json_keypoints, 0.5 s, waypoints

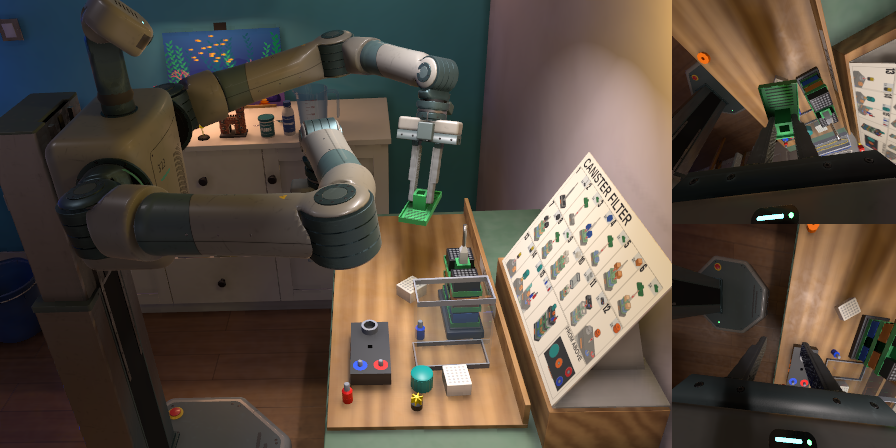R 435 -40 990, 0 0 -100, 100 0 0, 63. L 635 77 1052, -15 -37 -92, 93 -36 0, 28. Base. Camera 513 -1119 1720, -5 85 -52, 100 2 -5
{"right": {"points": [435.6, -40.1, 1110.2, 393.6, -40.5, 990.3, 476.9, -40.1, 990.1]}, "left": {"points": [652.6, 122.2, 1161.5, 657.2, 68.9, 1051.5, 612.9, 86.0, 1051.6]}, "base": [0.0, 0.0, 0.000]}

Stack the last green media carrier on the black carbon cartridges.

{"right": {"points": [435.6, -40.8, 1110.1, 393.5, -41.1, 990.2, 476.9, -40.8, 989.9]}, "left": {"points": [667.6, 35.3, 1210.3, 689.9, -13.2, 1100.5, 645.2, -13.1, 1100.5]}, "base": [0.1, 0.0, 0.000]}
